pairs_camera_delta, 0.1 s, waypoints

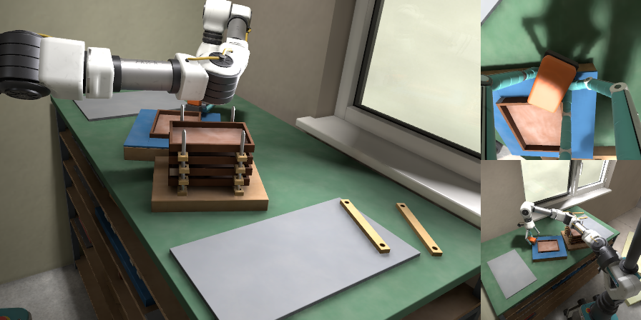R -123 -160 1284, -18 93 32, 83 32 -45, 35, tips 0 -44 199, 7 13 194, -2 13 193. Base. Camera 1290, 8 -89 -44

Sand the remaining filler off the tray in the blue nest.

position x=-5 y=-1 z=+4 rotation rx=-0.3 ry=-0.2 rz=+0.1 grip=-15 thumb thumb_x=+0 thumb_y=+36 thumb_z=-9 index index_x=-15 index_y=-16 index_z=-8 middle middle_x=+6 middle_y=-27 middle_z=-8 | base forward=+0 left=+0 turn_left=+0.0
